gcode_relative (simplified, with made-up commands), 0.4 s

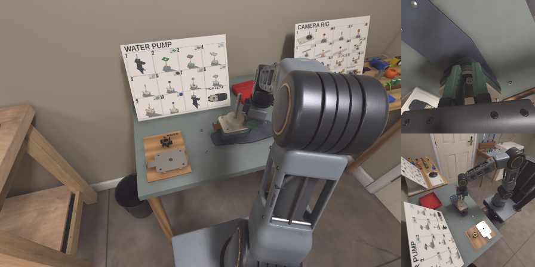R 438 -152 96, 3 3 -100, -86 52 -1, 15. Base. Head -14 49. Camera 16 147 590, 64 -16 -75, -25 -97 0

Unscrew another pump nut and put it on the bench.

G91 G1 X-5.6 Y10.5 Z0.8 A0.5 B1.9 C-50.4 S15.0
